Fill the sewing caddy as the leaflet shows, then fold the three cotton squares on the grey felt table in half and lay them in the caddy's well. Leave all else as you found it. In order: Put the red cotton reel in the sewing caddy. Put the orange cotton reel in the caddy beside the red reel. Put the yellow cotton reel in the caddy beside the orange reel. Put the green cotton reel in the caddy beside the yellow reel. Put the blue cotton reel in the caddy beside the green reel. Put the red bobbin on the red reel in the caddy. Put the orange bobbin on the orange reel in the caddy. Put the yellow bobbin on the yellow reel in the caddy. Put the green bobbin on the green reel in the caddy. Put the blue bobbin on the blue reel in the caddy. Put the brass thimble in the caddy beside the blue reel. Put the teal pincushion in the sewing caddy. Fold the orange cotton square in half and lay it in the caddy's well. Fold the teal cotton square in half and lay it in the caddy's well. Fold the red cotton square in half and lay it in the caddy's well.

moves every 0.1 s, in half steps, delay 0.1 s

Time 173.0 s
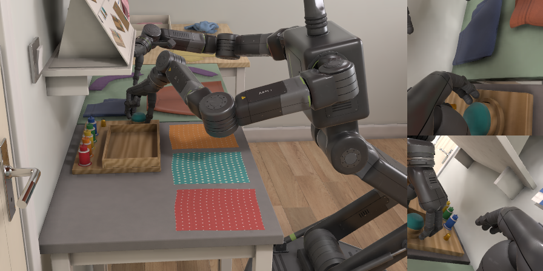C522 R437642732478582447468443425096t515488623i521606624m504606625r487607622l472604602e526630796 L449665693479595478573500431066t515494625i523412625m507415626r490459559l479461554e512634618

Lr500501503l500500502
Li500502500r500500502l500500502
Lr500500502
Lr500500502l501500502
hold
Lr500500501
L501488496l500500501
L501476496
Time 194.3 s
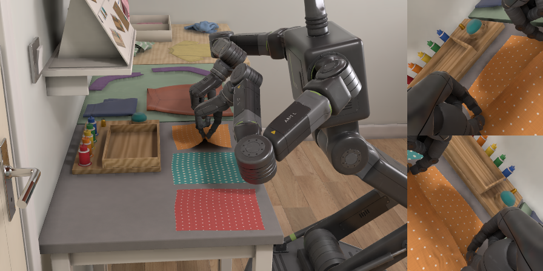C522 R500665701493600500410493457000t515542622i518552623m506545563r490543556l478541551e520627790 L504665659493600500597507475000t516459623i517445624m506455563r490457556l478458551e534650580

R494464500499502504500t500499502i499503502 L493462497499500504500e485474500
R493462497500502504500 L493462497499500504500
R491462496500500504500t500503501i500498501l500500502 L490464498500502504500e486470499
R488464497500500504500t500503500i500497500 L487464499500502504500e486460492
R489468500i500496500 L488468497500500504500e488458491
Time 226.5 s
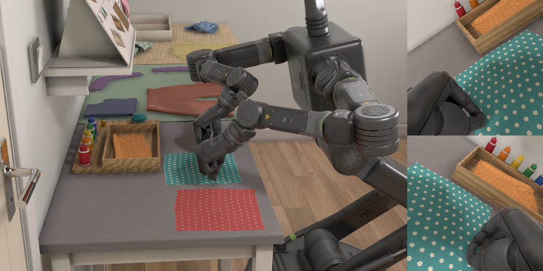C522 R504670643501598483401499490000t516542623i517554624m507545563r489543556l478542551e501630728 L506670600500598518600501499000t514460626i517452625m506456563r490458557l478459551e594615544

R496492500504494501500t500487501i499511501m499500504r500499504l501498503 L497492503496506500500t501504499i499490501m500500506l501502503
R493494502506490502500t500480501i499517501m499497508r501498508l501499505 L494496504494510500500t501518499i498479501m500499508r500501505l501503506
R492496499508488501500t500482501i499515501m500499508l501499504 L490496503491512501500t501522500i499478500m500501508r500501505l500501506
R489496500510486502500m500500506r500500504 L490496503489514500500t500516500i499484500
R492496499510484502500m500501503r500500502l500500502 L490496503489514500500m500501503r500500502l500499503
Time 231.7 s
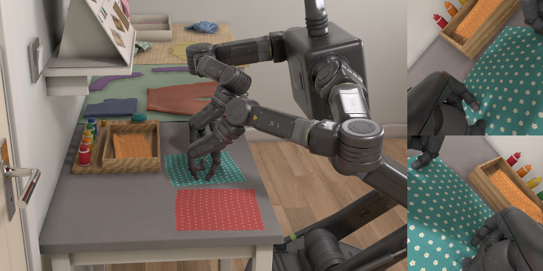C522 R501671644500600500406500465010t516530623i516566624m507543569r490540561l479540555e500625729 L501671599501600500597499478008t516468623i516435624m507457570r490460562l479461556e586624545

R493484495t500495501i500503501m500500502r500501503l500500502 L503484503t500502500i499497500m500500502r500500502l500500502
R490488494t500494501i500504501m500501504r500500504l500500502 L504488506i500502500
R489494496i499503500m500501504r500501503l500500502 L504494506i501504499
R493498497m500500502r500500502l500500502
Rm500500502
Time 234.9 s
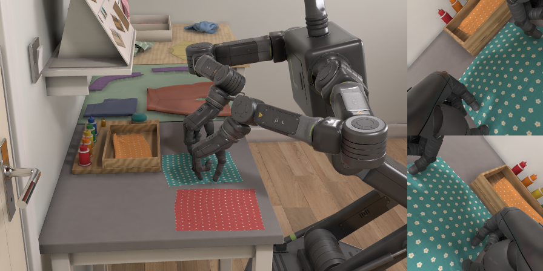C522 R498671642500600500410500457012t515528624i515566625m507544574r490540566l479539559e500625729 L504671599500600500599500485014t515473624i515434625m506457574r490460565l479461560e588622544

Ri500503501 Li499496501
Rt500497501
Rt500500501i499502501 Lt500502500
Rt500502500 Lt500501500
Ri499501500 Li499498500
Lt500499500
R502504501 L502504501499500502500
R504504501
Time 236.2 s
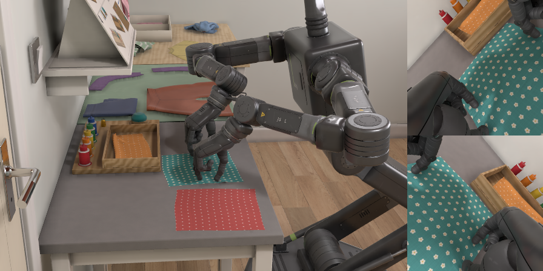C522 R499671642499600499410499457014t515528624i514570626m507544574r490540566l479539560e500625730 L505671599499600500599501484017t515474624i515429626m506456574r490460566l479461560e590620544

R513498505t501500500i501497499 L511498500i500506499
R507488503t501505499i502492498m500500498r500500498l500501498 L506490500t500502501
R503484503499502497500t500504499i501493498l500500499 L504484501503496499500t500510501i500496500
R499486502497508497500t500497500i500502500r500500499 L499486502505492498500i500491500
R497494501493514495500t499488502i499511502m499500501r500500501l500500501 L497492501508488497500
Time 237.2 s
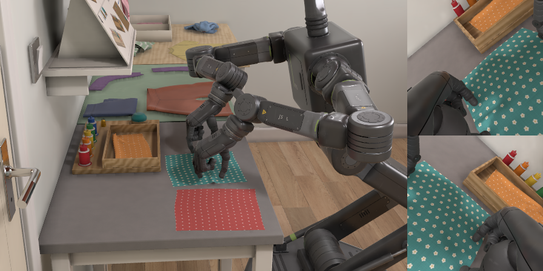C522 R500669642505599491404503471025t515519625i515575626m506544574r490540566l478539559e500628730 L506669599503599510600497499027t515482625i515425625m506456574r490460566l479461560e591619544

R499496502495508496500 L497496501505492498500
R499498502498504499500
L501498503
R502498501
hold
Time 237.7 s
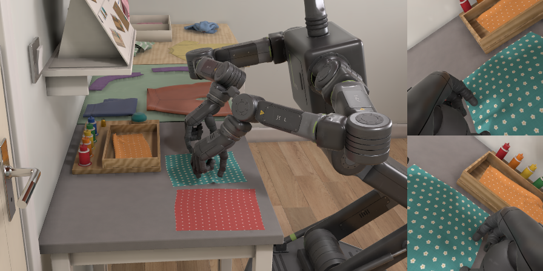C522 R499668642507599487403504478026t515518625i515575626m506544574r490540566l478539559e500629730 L505668599504599515600495505027t515482625i515425625m506456574r490460566l479461560e590620544

hold
R501502503 L502500501
R499504502 L502504501
R497510501498498499500e499500502 L502508501498498499500
R497512501 L501510503
R497510501 L501510503
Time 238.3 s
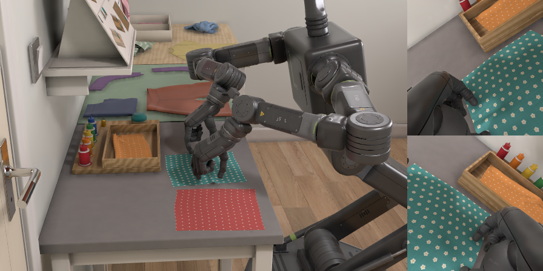C522 R499670642507599487403504477026t515518625i515575626m506544574r490540566l478539559e500629730 L505670599504599515600495506027t515482625i515425625m506456574r490460566l479461560e590620544

R500504500
L502504501
Rt500502500i500499500 L502504501500500500500t500498500i500501501
R504504501500498500500 L504502501499500502500
R506504502501498503500t500503500i500498500 L506502502t500497499i500501500
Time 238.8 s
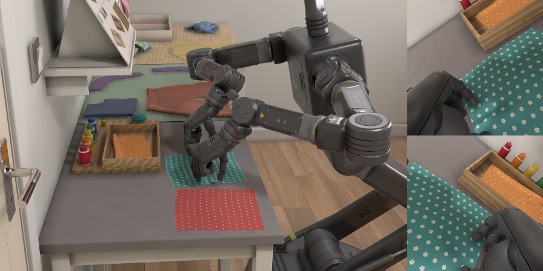C522 R499671641507599486403504477025t515519625i515574625m506544574r490540566l478539559e500629731 L505671599503599514600496506026t515482625i515426625m506456574r490460566l479461560e590620544

Rt500505499i500496500m500500499 L507504503499500502500t500498500i500502500
R507504503499500502500t500503500i500498500m501500500 L507504503499500502500t500497500i500504500
R509502504499500502500t500503500 L508502501499500502500t500496499i500506499l500500499
R509502504499500502500t500506499i501493499m500500499r500500498l500500499 L510502502499500502500t500498500i500503500
R509502504501500503500t500501500i500495500m499500500r500500501l500500501 L510502502499500502500t500498500i500504500
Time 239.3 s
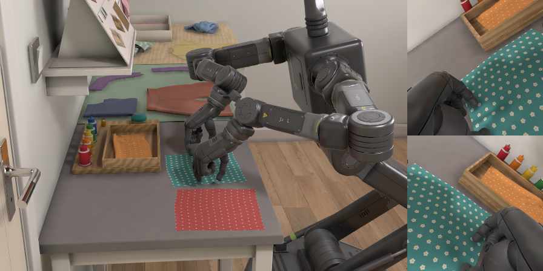C522 R499671642504599486403501477021t515523624i515574625m507544574r490540566l478539559e500630731 L505671599500599514600499506021t515477624i515426626m506456574r490460566l479461560e592618544

R507502503t500504499i500495499r499500500l501500500 Lt500494499i501508499m500500498r500500498l500500499
R506502502500500500500t501509498i501492498m500500498r500501498l501500498 L506502502t501488498i502515497m500500497r500500497l501500497
R506502502500500496500t501513497i502487497m500500497r500500497 L506502502501500496500t501487497i502515496m500500497
R503500503i501490498m500500497r500500497l501500497 L504500501501500496500t501489497i501510497m500500497r500500497l501499497
R501498503501500498500t500508498i500494499m500500497r500500497l501500498 L499498502t499509502i498492502m500500502r500500502l500500503
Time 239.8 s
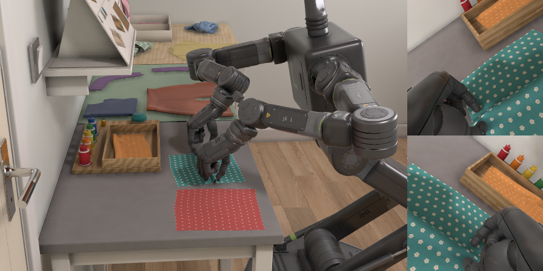C522 R500671642504599486403501476005t516534622i517562623m506543572r490541564l479539557e500630731 L507671599500599514600500506003t516466622i517440623m506456571r491460563l479461557e593617544

Rt500501500i499500500m500500497r500500497l500500498 Lm500500502
Rt499498501i499502501m500500497r500500497l500500498 Ll500500503
Rt499495502i499505502m500500497r500500497l500500498 Lt499507501i499494501m500500502r499500501l500500501
Rt499495502m500501498r500501498l500501498 Li499496501
Rt499491502i499505502m500500503r500501502l500500502 Lt499504501i499496501
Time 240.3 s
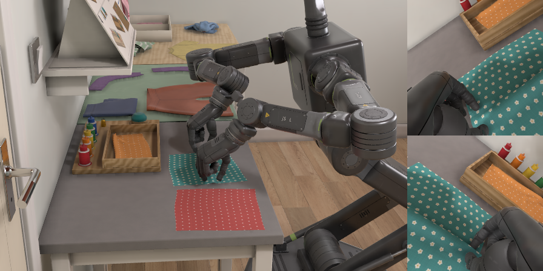C522 R501671642505599486403502476000t516538622i516560623m506543567r490540559l479539554e500630731 L507671599500599514600499506013t515473624i515434625m506456573r490460565l479461559e593617544

Rt500490502i499509502m500498505r500499504l500499504 L501498503
Ri499510502m500498505r500499503l500499503
Ri499509501m500499503r500500502l500500502
Rt500497500i499508501m500500502r500500502l500500502 Lt500501500
Ri499507501m500501502
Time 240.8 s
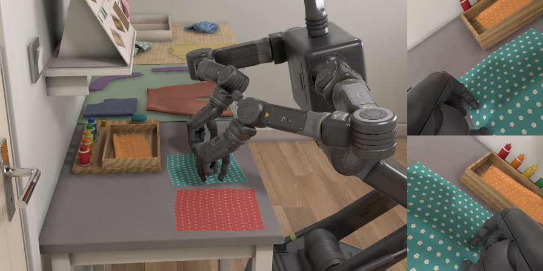C522 R501671642505599486403501476012t515527624i515566625m506542572r490540562l478539557e500630731 L507671599500599514600499506017t515476625i515432625m506457574r490460566l479461560e592617544

Rt500499500r500500502l500500502 Lt501500500
Rt500501500m500501502r500500502 Lt501499500i500499501
R501498503i499501500m500501501 L500496500t500498499i500500501
R499492502t500499500i499502500 L500490500t500499500i500499500
R499490502501502498500t500495500i500506500l501500500 L499488502t500504500i500495500
R499490502i500504500 L499490504i500496499
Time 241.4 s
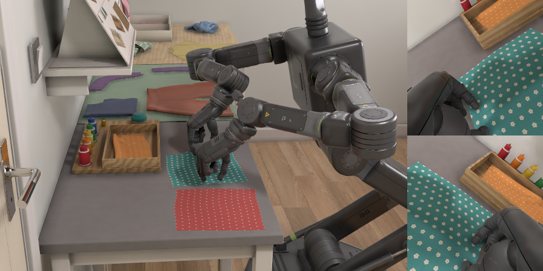C522 R501670642505599487403502476016t515526624i515570626m506543574r491540566l478539559e500630731 L507670599501599514600499506016t515475624i515431626m506457574r490460566l479461560e593617544

R497494501i500501500 L497494503t500503500
R496496500 L496496500
R496496500 L496496500
R497496501i500499500 L497496501
R499500502 L497500501
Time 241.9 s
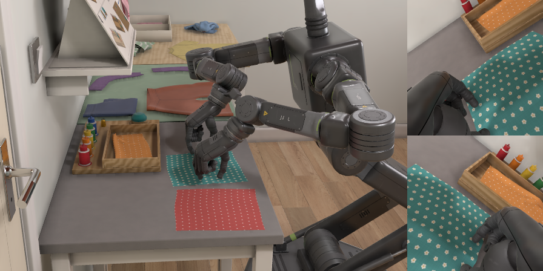C522 R499669642506599487403502477022t515521624i515573626m506543574r491540566l479539559e500629730 L506669599500599514600499506022t515478625i515428625m506456574r490460566l479461560e592618544

R501506503 L499506502
R501510503 L501510503
R501512503 L501510503
R501508503 L501506503
Rt500501500i500499500 L501504503501500498500t500499500
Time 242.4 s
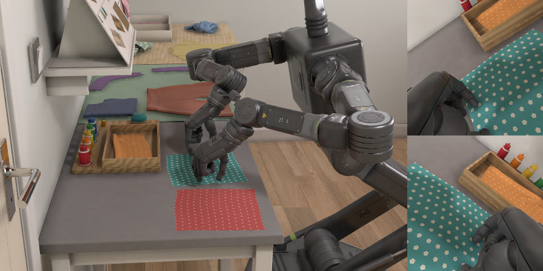C522 R499671642505599487403502477022t515521624i515572625m506543574r491540566l479539559e500630731 L505671599500599514600499506022t515479625i515428625m506457574r490460566l479461560e591619544

R502508501t500503500i500497500 Lt500496500i500501500
R500506500t501507499i501493499m500500498r499501498l500500499 L499504502t501491498i501506499m500500499r500500499l500500499
R500506500501500496500t500501500i500499500m499500500r499500500l500500501 L499504502499500497500t501486497i501511498m500500497r500500497l501500497
R499506502t500505499i501495499m500500499l500500499 L497504501500502496500t501486497i502514498
R500506500501500496500t499500500i500499500m500500501r500500501l500500501 L499504502i501511498m500500497r500500497l501499497
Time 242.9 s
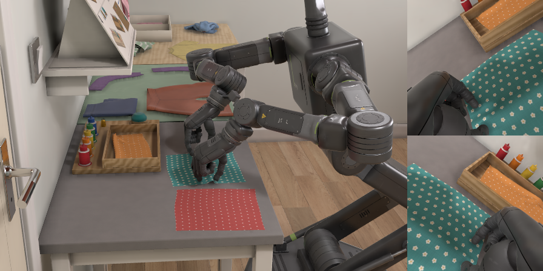C522 R498671642505599486403502478016t515526624i515569625m506543573r490540565l479539559e500630731 L504671599501599514600498506012t516471623i516431624m506456573r490460564l479461558e591620544

R500506500501500496500t500502500i500499500l501500500 L499502502501500496500t500494499i501508498m500500497r500500497l501500497
R502506501t500505499i500495499m500500499r500501498l500500498 Lt500495499i500506499m500500497l500500498
R502506501t501511497i501489498m500500497r500500497l501500497 L499500502t500497500i500504500m500500497r500499497l500500498
R500506500t501511497i501489498m500500497r500500497 L497498501t500496499i500504499m500500497l500500498
R502504501t501508498i502490498m500500497r500500497l501501497 Lt500498500i500502500m500500497r500499497l500499498
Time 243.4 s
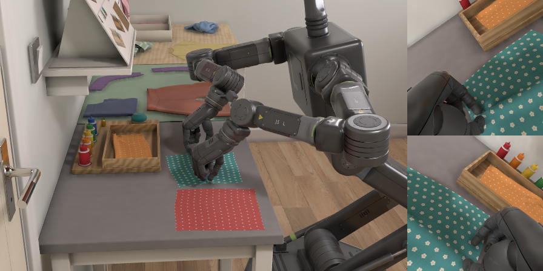C522 R497671641506599487402503478007t515532623i516564624m506543572r490540564l479539558e500630730 L504672599503599515600496505000t516460621i517443623m507457568r490460560l479461554e589621544

R501502503t500505499i501493498m500500497r500500497 L499500502499500502500t500499500m500500497l500499498
R501502503500498500500t500505500m500500497r500500497l500500498 L499498502t500501501i500499501m500499498r500499498
R499500502499500502500i500497500m500500497r500501497l500500498 L497498501499500502500t500496499i500503499l500499499
R497500501499500502500t500503500i500497500m500500497l500500498 L496500500499500502500t500495499m500499499r500498499
R496500500t500504499i500496500m500500497r500501497l500501498 L496500500t500493498i501506498l500499499
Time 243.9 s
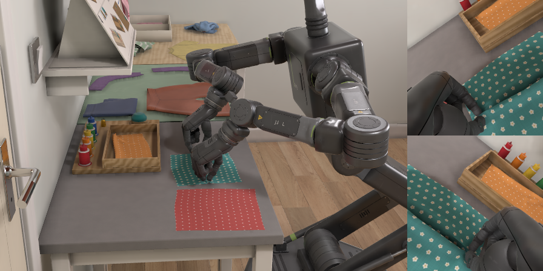C522 R497672641506599487403503477000t516541621i517554622m506543567r490540559l479540554e500630731 L503671599502599515600497505000t516460622i517445623m507456564r490459557l478459552e589622544

R496500500499500502500t500505498i500495499m500501498l500501498 L497500501499500502500
R496500500t500506498i501495499m500501498r500501498 L495500502t500493498
R496500500t500506498m500501499l500501499 L495500502499500502500
R496500500501500503500t500506499m500501499r500502499 L495498502i501507498
R494500500i500495498 L495498502499500502500
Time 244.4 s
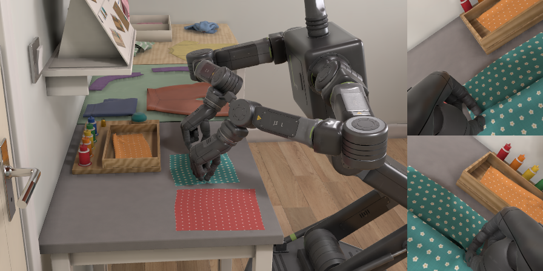C522 R496672641505599487403502477000t516541621i517552623m507544563r490542556l478541551e500630731 L502671599501599514600498505000t516459622i517445623m507455563r490457556l478458551e588623544

R496500500t500507498 Lt500492498
Rt500508498i501494498 L497498501
R499500502 Lt500491497i501508497
hold
Rt500508497i501492497
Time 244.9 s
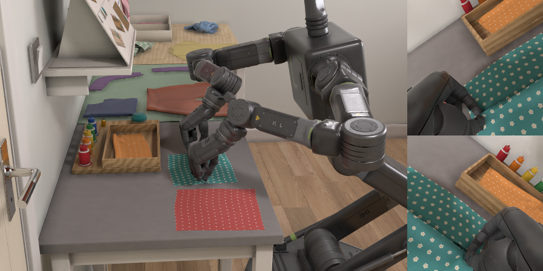C522 R495671641504599487403501477000t516542623i517552623m507545563r490543556l478542551e500630730 L501671599500599514600499505000t516459623i516445624m507455563r490457556l478458551e588624544

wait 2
R501498503t500509497 L501496503
R501494503 L501494503
R501490503t501509497 L501488503499500502500
R501486503499500502500 L502484501
R501484503r499500500 L502482501
R502484501 L501484503
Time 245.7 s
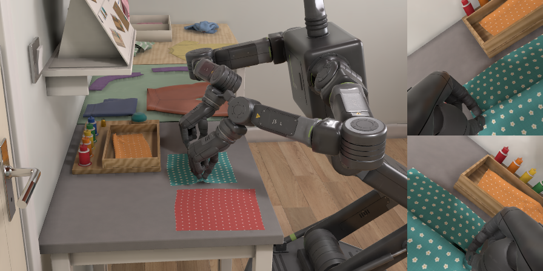C522 R495670641504599487403501477000t515542623i517552624m507545563r490543556l478542551e500629730 L501669598500599514600500505000t516459623i516445624m507455563r490457556l478458551e588623544

R502486501t500500502i500501502m500499512r500497510l501497509 L501488503
L501492503
R501494503t500501501i500499501 L501494503
Rt500502499
Rt501508497i501492497m500500499r500500499l500501499
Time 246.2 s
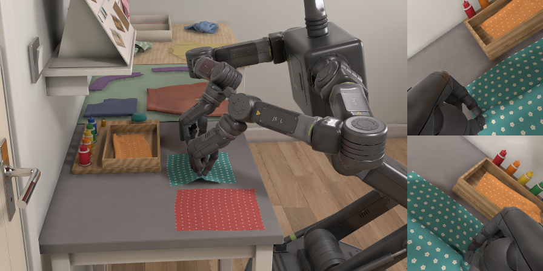C522 R495667641503599487403500477000t515541625i516554626m507544574r490540566l479539560e500628730 L501667598499599514600500505000t516459623i516445624m507455563r490457556l478458551e588623544

Rt501514495i502487495m500500497r500500497l501500497
Rt500507498i501494498l501500497
Rt500504499i500497499m500500497r500500497l501500497
Ri501497499m500500497r500500497
Rt501503499
R504496501t500499499i500500499m500499500r500501500
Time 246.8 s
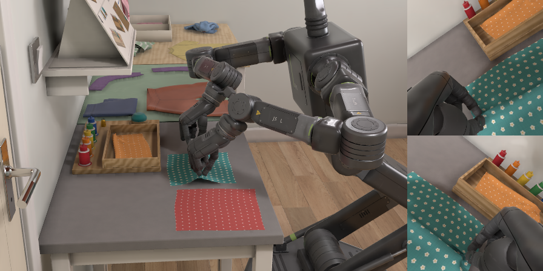C522 R495667641503599487403500477000t515542624i517554626m507544570r490540561l479539556e500628730 L501667599499599514600500505000t516459623i516445624m507455563r490457556l478458551e588623544

R506496500498502499500t500491500i499507500m500500503r500500503l500500502
R509496499498504499500t500486500i498512500m500500505r500500504l500500503
R510498497498506499500t500487500m500500502r500500504
R510496497498506499500i499507500m500500502l500500502
R510496497498504499500t500497500
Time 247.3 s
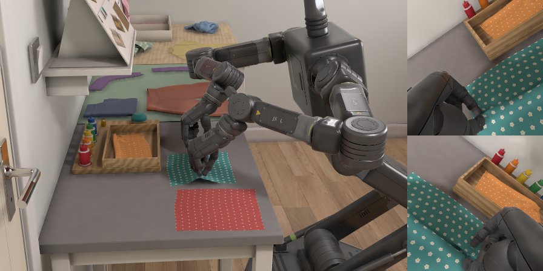C522 R496667640504599486402501480010t515529624i515565625m507544573r490540565l479539558e500628729 L501667599500599514600500505000t516459623i516445624m507455563r490457556l478458551e588623544

R509496499498504499500l500500501
R506498500
R504500501
R501504503t500501500
R501510503
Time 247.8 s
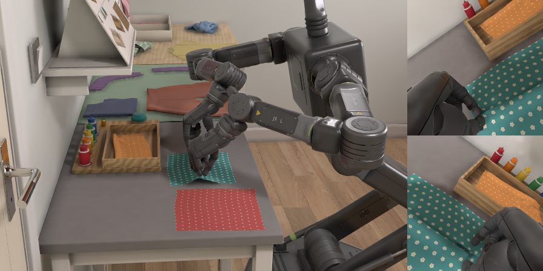C522 R497667639504599485402501483013t515527624i515566625m507544574r490540566l479539559e500629728 L501667599500599514600500505000t516459623i516445624m507455563r490457556l478458551e588623544

R501514503
R501514503
R501514503
R502510501i500499500
R502506501
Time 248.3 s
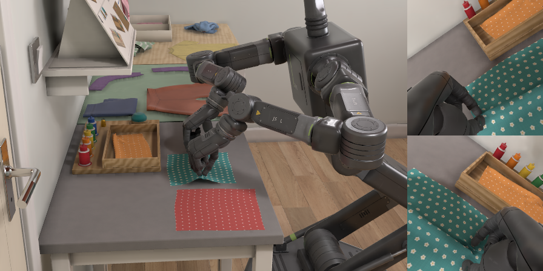C522 R497671640504599485402501483012t515528624i515566625m507544574r490540566l479539560e501631728 L501667599499599514600500505000t516459623i516445624m507455563r490457556l478458551e588623544

hold
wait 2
R504506501500500500500
R504506501499500502500t500502500i500498500
Rt501504499i501496499m500500499
Rt501510498i501490498m500500497r500500497l500500498
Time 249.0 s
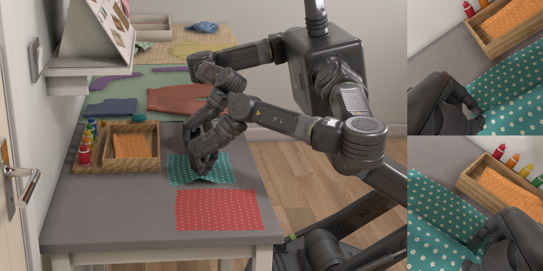C522 R497671639502599484401500483012t515528624i515566625m507544574r490540566l479539560e501631728 L501667599500599514600500505000t516459623i516445624m507455563r490457556l478458551e588623544

Rt502514496i502487496
Rm500500497r500500497l501500497
Rt501509498i501494498m500500497r500500497
R501500503499500502500m500500497l501501497 L501496503
Rt500505499m500500497r500500497
